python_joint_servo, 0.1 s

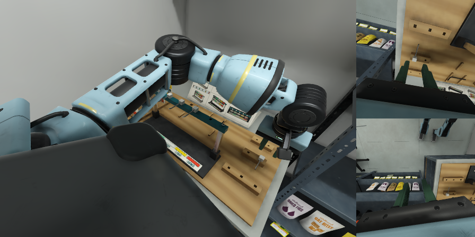R joints 127 41 -83 116 -70 101 -123, 392 -164 1148, 0 0 -100, -34 94 0, 32. L joints 121 24 -105 95 88 -77 79, 536 96 1007, 21 3 -98, -14 99 0, 33. Torso joints 463. Base. Head 51 41. Camera 130 65 1389, 47 59 -66, 78 -63 0
right.servo_j([2.218, 0.722, -1.445, 2.021, -1.214, 1.760, -2.145])
right.gripper.move(0.032)
left.servo_j([2.119, 0.417, -1.830, 1.658, 1.533, -1.344, 1.383])
left.gripper.move(0.033)
torso.move(0.463)
base.move(0.000, 0.000, 0.000)
head.move(0.895, 0.723)

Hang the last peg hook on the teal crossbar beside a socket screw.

right.servo_j([2.217, 0.722, -1.446, 2.021, -1.214, 1.760, -2.144])
left.servo_j([2.036, 0.377, -1.871, 1.551, 1.472, -1.265, 1.340])
head.move(0.894, 0.724)
